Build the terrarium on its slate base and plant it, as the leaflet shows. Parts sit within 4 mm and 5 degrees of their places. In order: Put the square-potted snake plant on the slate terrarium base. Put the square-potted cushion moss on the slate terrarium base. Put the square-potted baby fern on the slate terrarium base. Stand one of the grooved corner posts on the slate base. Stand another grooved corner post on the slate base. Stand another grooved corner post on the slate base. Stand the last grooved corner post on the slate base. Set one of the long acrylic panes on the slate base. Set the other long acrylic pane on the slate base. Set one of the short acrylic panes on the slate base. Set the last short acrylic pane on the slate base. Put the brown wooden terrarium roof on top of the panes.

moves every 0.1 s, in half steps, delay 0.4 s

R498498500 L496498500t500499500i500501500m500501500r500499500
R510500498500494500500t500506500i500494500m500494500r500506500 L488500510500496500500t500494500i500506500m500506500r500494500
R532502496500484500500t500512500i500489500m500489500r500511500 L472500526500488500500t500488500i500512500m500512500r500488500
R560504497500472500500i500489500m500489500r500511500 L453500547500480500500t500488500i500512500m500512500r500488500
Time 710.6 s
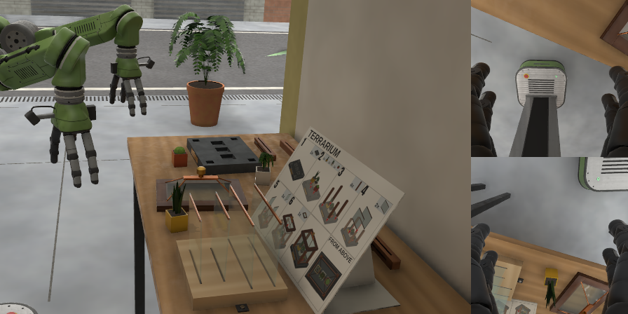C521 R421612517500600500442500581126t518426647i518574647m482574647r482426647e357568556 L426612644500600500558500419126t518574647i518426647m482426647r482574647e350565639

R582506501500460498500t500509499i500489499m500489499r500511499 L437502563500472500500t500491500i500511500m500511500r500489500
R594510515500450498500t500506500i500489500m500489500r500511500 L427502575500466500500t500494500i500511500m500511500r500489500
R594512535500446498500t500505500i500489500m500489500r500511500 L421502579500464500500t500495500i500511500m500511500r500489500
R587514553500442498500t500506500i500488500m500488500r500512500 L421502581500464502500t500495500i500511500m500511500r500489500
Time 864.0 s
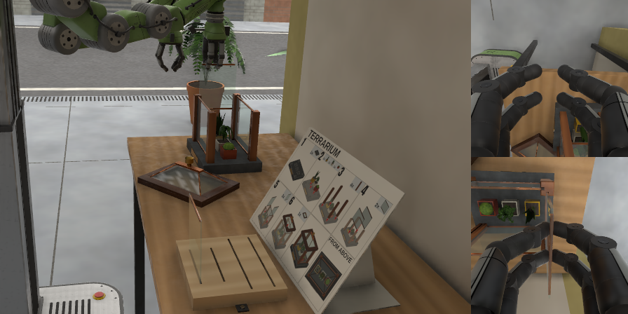C521 R488593707499600506467494594000t518496646i518508646m482506646r482494645e443550643 L445604759500600500596500528017t518516646i518484646m482484647r482517647e396566704

R498550498
R498536496
R498530496t500529481i500456464
R498526496
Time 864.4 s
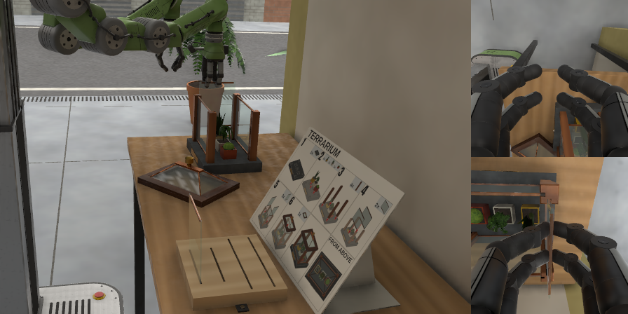C521 R487609707499600506467494594000t518496646i518508646m482506646r482494645e442559642 L445604759500600500596500528017t518516646i518484646m482484647r482517647e396566704

R498522496
R496512496
R498502498
hold
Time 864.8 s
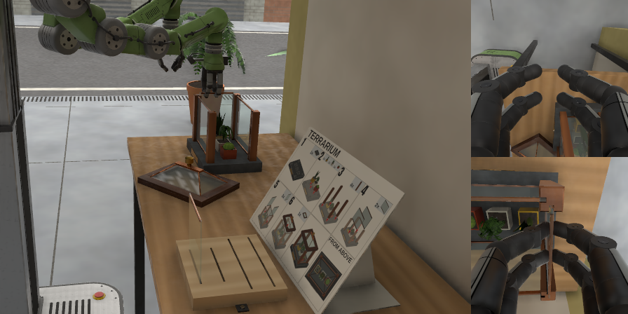C521 R487616707499600507467493594000t518496646i518508646m482506646r482494645e441562641 L445604759500600500596500528017t518516646i518484646m482484647r482517647e396566704

hold
Rt500522486i500464475m500467478r500532478e504480502
Rt500508496i500486493m500488494r500512494e504480502
Rt500499500i500500501m500500501r500500501
Rt500499500i500501500m500501500r500499500
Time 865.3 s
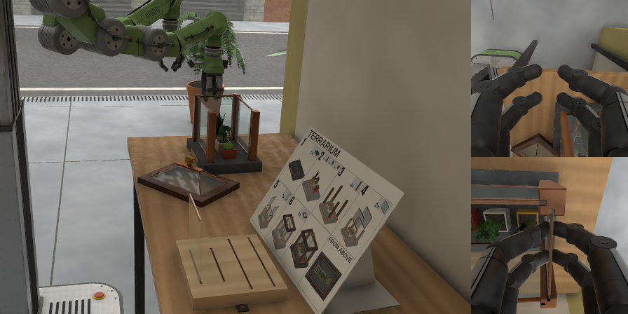C521 R487618707499600507467493594000t519496646i518508646m482506646r482494645e441563641 L444604759500600500596500528017t518516646i518484646m482484647r482517647e396566704

Rt500499500i500501500m500501500r500499500
Rt500498499i500502499m500502499r500498499
Rt500493499i500505499m500505499r500495499
Rt500488499i500510499m500510499r500489500
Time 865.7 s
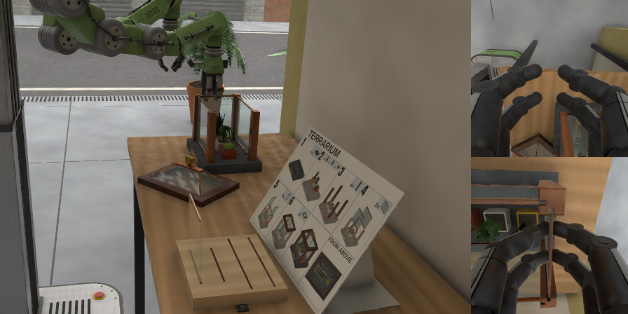C521 R487618707499600507467493594000t519494647i518509647m482508647r482493646e441562641 L444604759500600500596500528017t518516646i518484646m482484647r482517647e396566704

Rt500491500i500507500m500508500r500491501
Rt500496501i500503501m500505501r500495501
R498494496m500501501
R498474496
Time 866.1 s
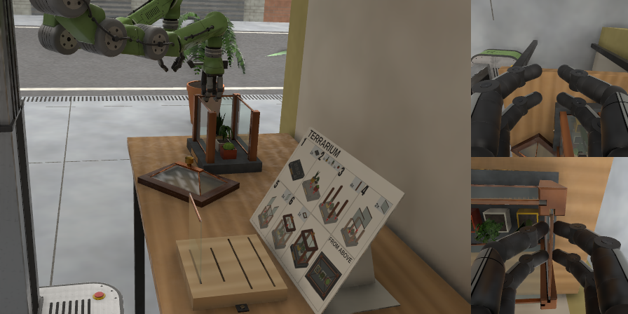C521 R487618707499600507467493594007t519490646i518513646m482511646r482489645e441562641 L445604759500600500596500528017t518516646i518484646m482484647r482517647e396566704

R498452490i500499500
R501444460500494500500
R503450424498486498500
R503466398498480498500
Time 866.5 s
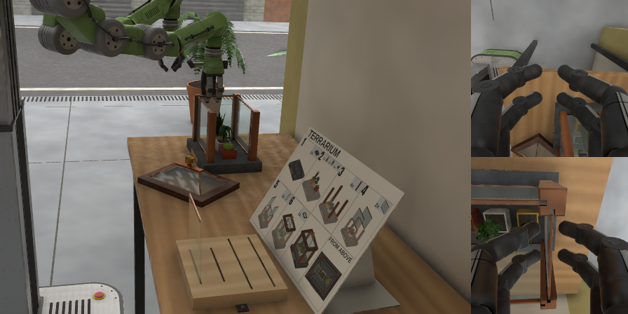C521 R487618707499600507467493594019t519483647i518518647m482517647r482482646e441562641 L444604759500600500596500528017t518516646i518484646m482484647r482517647e396566704

R504480386498478498500
R504490380498478498500
R504492382498476496500
R504496382496476498500
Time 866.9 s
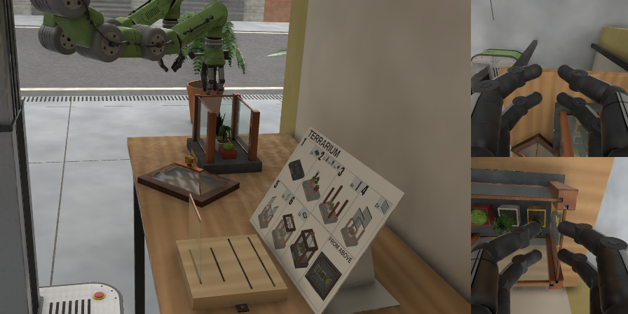C521 R488607697500600507461493592018t519483647i518517647m482517647r482483646e440565633 L445604760500600500596500528017t518516646i518484646m482484647r482517647e396566704

R504498382496478498500
R506500382496480498500
R506500380496480498500
R506498380496480498500
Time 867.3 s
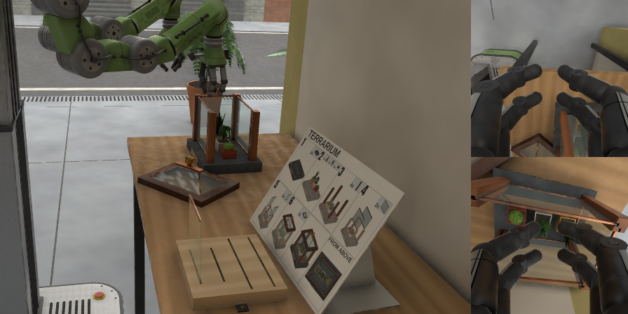C521 R489605674502600508446494584018t519483647i518517647m482517647r482483646e435569617 L445604759500600500596500528017t518516646i518484646m482484647r482517647e396566705

R506500380496482498500
R506500380496482498500
R506502382496484498500
R506502382496486498500e483508458
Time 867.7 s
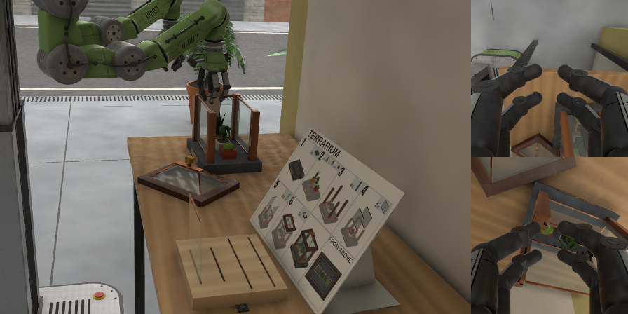C521 R491604650503600507435496576018t519483647i518517647m482517647r482483646e429571603 L444604759500600500596500528017t518516646i518484646m482484647r482517647e396566705

R506502382496486498500e484510464
R506502380496486500500e488510466
R506502380498486500500e490504468
R506504380498488498500e492504470
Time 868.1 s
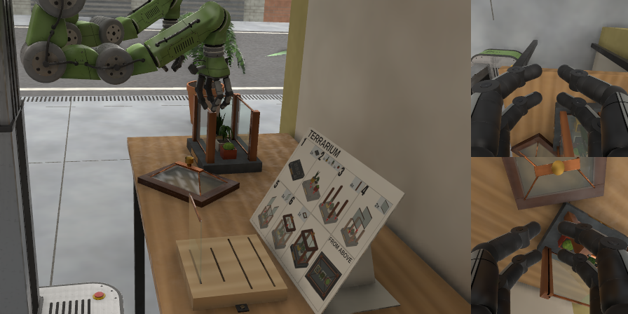C521 R493604626505600507426499567018t519483647i518517647m482517647r482483646e423571593 L444604759500600500596500528017t518516646i518484646m482484647r482517647e396566705

R504502380496486498500e494502470
R502502382496484498500e498504472
R500502382496482498500e500500472
R498502382496482498500e502500472
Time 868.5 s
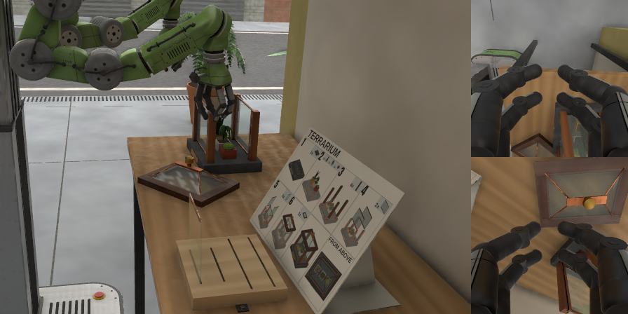C521 R494604602505600507420500560018t519483647i518517647m482517647r482483646e421573586 L445604759500600500596500528017t518516646i518484646m482484647r482517647e396566705

R498500382496480496500e506500470
R496500384496476496500e506498468
R492500384496474496500e506494466
R490498382496474496500e510496464
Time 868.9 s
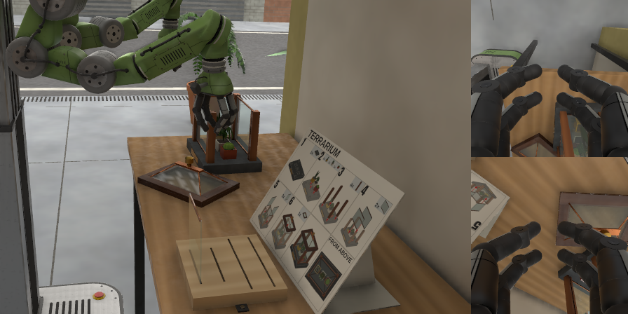C521 R495605578506600506413502550018t519483647i518517647m482517647r482483646e421573580 L445604759500600500596500528017t518516646i518484646m482484647r482517647e396566705

R490498384496472496500e513498460
R488496384494470494500e513496458
R488498386494468494500e511490456
R486498386494468494500e513488454
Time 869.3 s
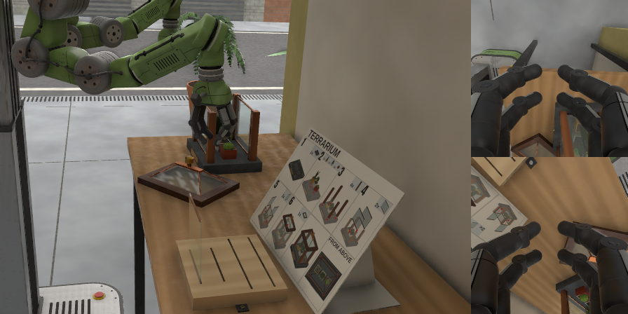C521 R495605554508599506406506534018t519483647i518517647m482517647r482483646e423572573 L445604759500600500596500528017t518516646i518484646m482484647r482517647e396566705

R484498384494466494500
R484500386494466494500
R484502386492468494500
R485508390492468494500
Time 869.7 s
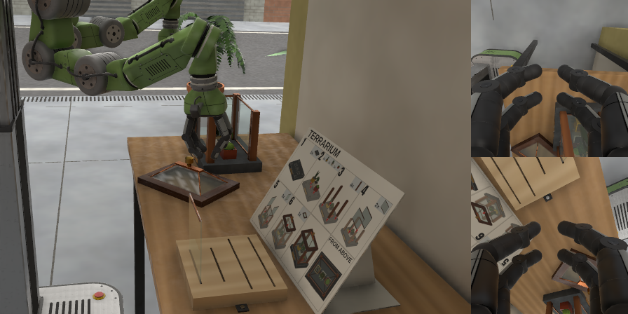C521 R493605530511599506401510513018t519483647i518517647m482517647r482483646e426570563 L445604759500600500596500528017t518516646i518484646m482484647r482517647e396566705

R487516398492470494500
R491528430494480496500
R492534464496490496500
R496524490
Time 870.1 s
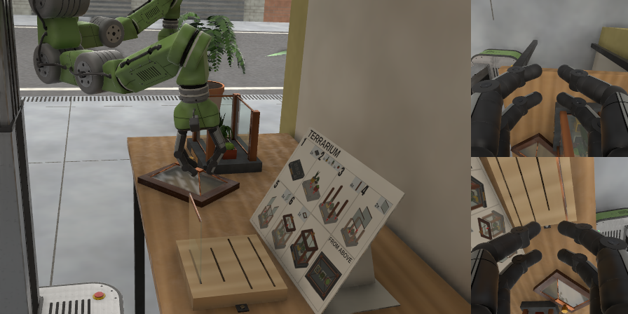C521 R490605506513599505402514489018t519483647i518517647m482517647r482483646e429566552 L445604759500600500596500528017t518516646i518484646m482484647r482517647e396566705

hold
hold
hold
hold
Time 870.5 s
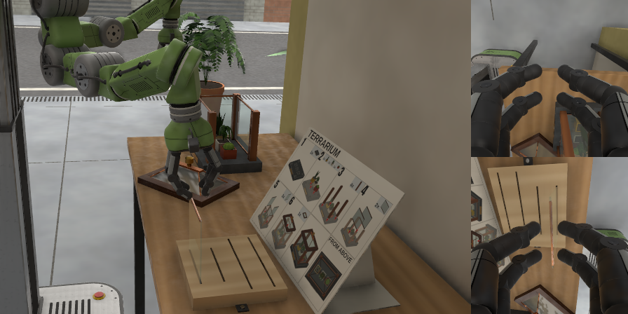C521 R489611493515599505404516476018t519483647i518517647m482517647r482483646e429568546 L445604759500600500596500528017t518516646i518484646m482484647r482517647e396566705

hold
R498498502
R500498504
hold
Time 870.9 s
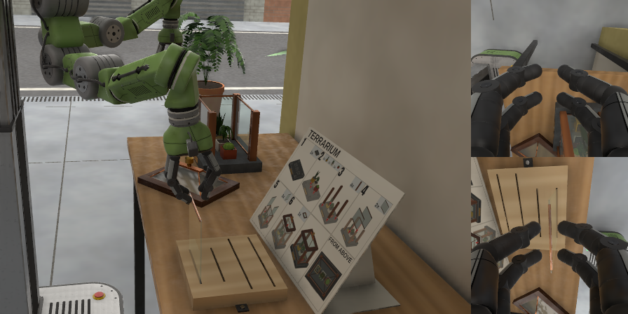C521 R489611493515599504404516476018t519483647i518517647m482517647r482483646e429568547 L445604759500600500596500528017t518516646i518484646m482484647r482517647e396566705

hold
hold
R500518502
R502536502500498500500
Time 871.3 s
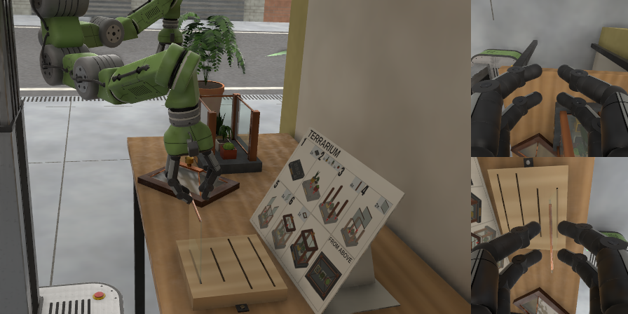C521 R489611493515599504404516476018t519483647i518517647m482517647r482483646e429568547 L445604759500600500596500528017t518516646i518484646m482484647r482517647e396566705

R502548504
R500544502
R498538502
R498528500500500498500
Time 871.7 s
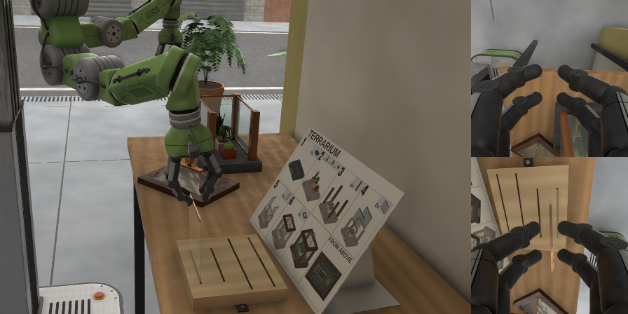C521 R489615494515599504404516475018t519483647i518517647m482517647r482483646e429570547 L445604759500600500596500528017t518516646i518484646m482484647r482517647e396566705

hold
R496504502
hold
hold
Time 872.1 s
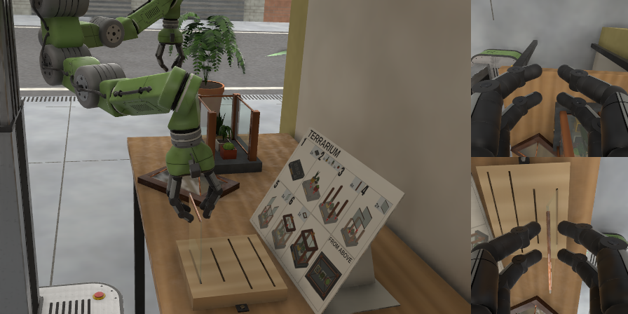C521 R490623494515599504404516475018t519483647i518517647m482517647r482483646e429574547 L445604759500600500596500528017t518516646i518484646m482484647r482517647e396566705

Rt500503500i500497500m500497500r500502500
Rt500505500i500494500m500495500r500504500
R498498500t500505500m500495500
Rt500505500i500494500m500495500r500504500
Rt500505500i500494500m500495500r500504501
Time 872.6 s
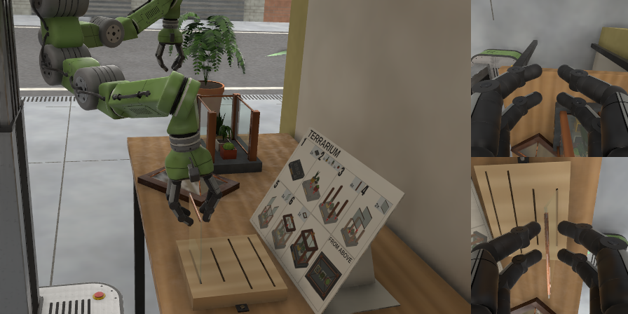C521 R490624494516599504405516475017t519484647i518517647m482517647r482483646e428574548 L445604759500600500596500528017t518516646i518484646m482484647r482517647e396566705

Rt500505500i500494500m500495500r500504501
Rt500505500i500494500m500495500r500505500
Rt500501500i500499500m500495500r500506500
Rt500500499i500499499m500499499r500506499
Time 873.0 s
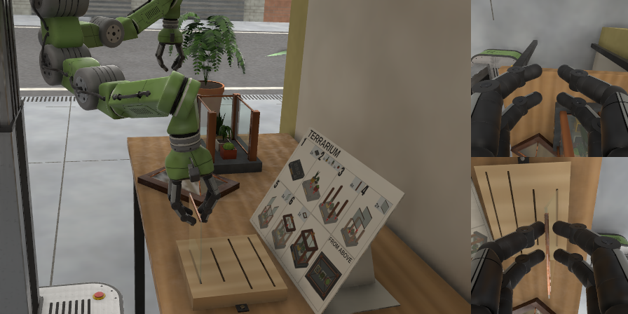C521 R490624494516599504405516475004t519490647i518510647m482511647r482487647e429574548 L445604759500600500596500528017t518516646i518484646m482484647r482517647e396566705

Rt500514493i500480490m500482491r500517492
Rt500526485i500464477m500467478r500532479
Rt500533478i500455465m500457466r500541467
R498494500
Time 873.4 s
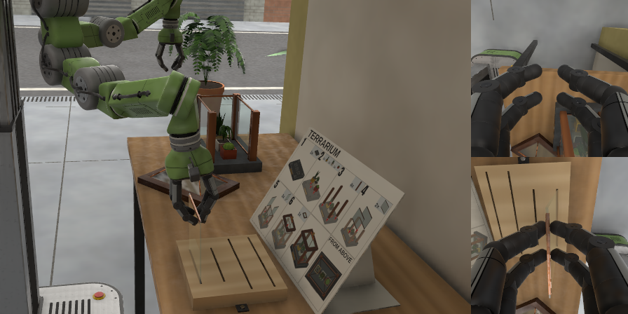C521 R490624494516599504405516475001t519491647i518508648m482508648r482491648e429574548 L445604759500600500596500528017t518516646i518484646m482484647r482517647e396566705

R498474500i500457466m500459468
R500450506
R506436532500492500500
R515434560498484502500
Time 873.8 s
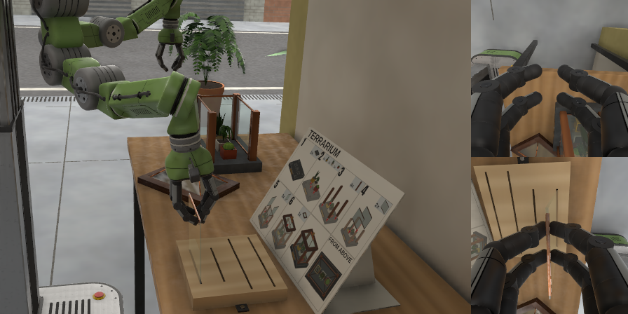C521 R490624494516599504405516475000t519494646i518506646m482506646r482494646e429574548 L445604759500600500596500528017t518516646i518484646m482484647r482517647e396566705

R523446586498476502500
R527458602498472502500
R527470608498470502500
R529472608498470502500
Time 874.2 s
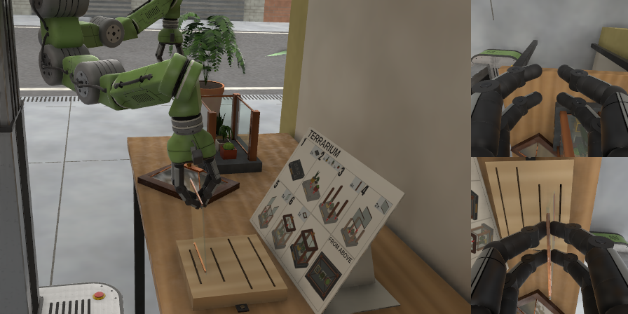C521 R491613499515599504406516470000t519494646i518506646m482506646r482494646e429570550 L445604759500600500596500528017t518516646i518484646m482484647r482517647e396566705

R529474608498470504500
R529474608498470504500
R527476610500470502500e511500538 Le502498500
R525476610500472502500e512500534
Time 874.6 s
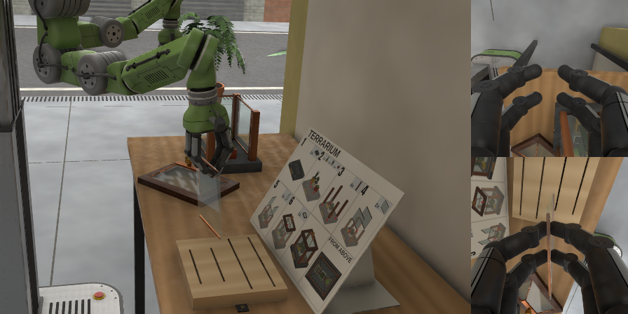C521 R497606521513599504414514451000t519494646i518506646m482506646r482494646e429568560 L445604759500600500596500528017t518516646i518484646m482484647r482517647e396566705

R525474608500474502500e514496534
R525470608500474502500e516486534
R523472608500476502500e518486532
R523470608500476502500
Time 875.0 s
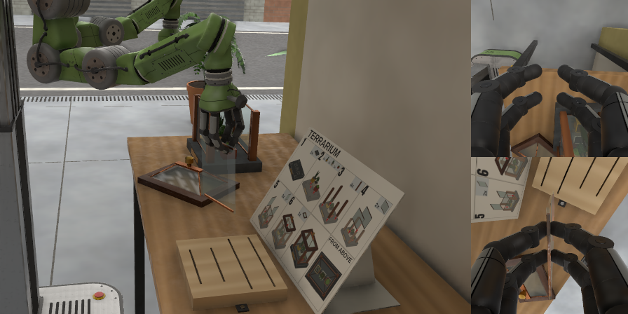C521 R503601543511599505426511434000t519494646i518506647m482506646r482494646e430567569 L445604759500600500596500528017t518516646i518484646m482484647r482517647e396566705

R521470606500478500500
R521468606502478500500
R517468606502478502500
R515466608500476502500
